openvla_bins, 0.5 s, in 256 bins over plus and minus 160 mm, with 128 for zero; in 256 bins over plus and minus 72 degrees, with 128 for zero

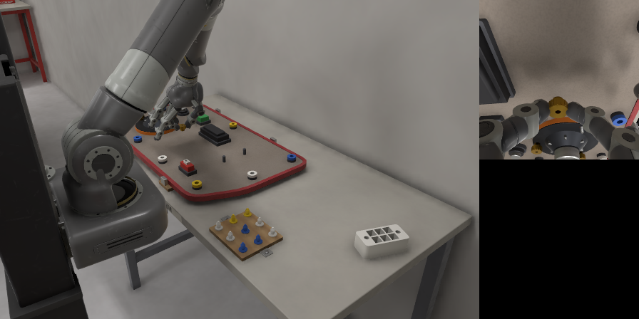R -192 -119 1371, -19 68 71, -87 22 -44, 17, tips 0 -23 175, 30 95 176, 0 18 178, -30 95 176. Base. Camera 1516, -2 -87 -48

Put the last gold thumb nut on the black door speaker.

58 105 175 128 105 115 4 128 128 128 128 128 128 128 128 128 128 128 128 128 128 128
